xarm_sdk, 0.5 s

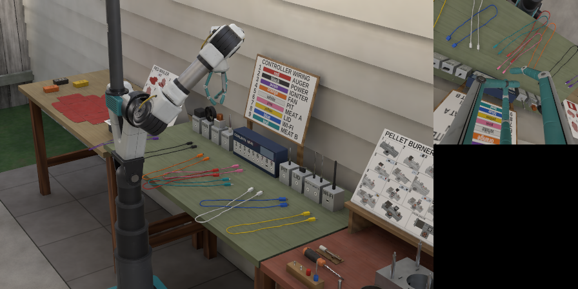R 443 17 359, 0 0 -100, 0 100 0, 31, tips 0 30 179, 16 9 199, -16 9 199. Base. Camera -908 -2318 1330, 46 80 -40, 87 -50 0
arm.set_servo_cartesian([443.2, 16.8, 358.6, 179.9, -0.1, 180.0])
arm.set_gripper_position(151)
arm.move_thumb(0.0, 30.3, 179.4)
arm.move_index(15.6, 8.5, 199.2)
arm.move_middle(-15.6, 8.6, 199.2)
base.move(0.0, 0.0, 0.0)

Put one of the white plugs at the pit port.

arm.set_servo_cartesian([442.4, 17.9, 359.6, 179.9, -0.1, 179.9])
arm.set_gripper_position(225)
arm.move_thumb(0.0, 53.2, 154.6)
arm.move_index(16.0, 9.0, 199.7)
arm.move_middle(-16.0, 9.0, 199.7)
